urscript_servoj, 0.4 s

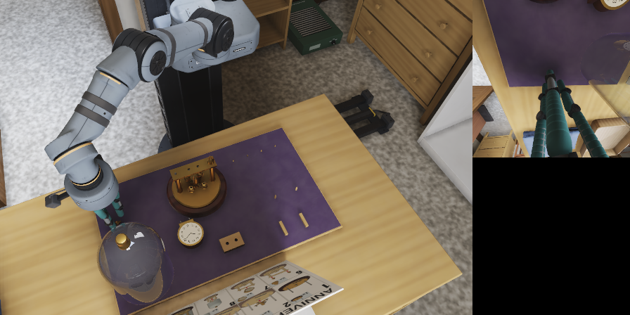R joints 3 51 57 55 -23 81 151, 504 -403 66, -1 0 -100, 74 67 -1, 26. Torso joints 730. Base. Camera 1005 -293 975, -49 23 -84, 41 91 0
servoj([0.0530, 0.8859, 0.9895, 0.9647, -0.4074, 1.4071, 2.6402])
rq_move(204)
set_torso([0.730])
set_base([0.000, 0.000, 0.0000])

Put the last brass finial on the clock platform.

servoj([0.0312, 0.9122, 1.0083, 0.9782, -0.3930, 1.3668, 2.6505])
rq_move(196)
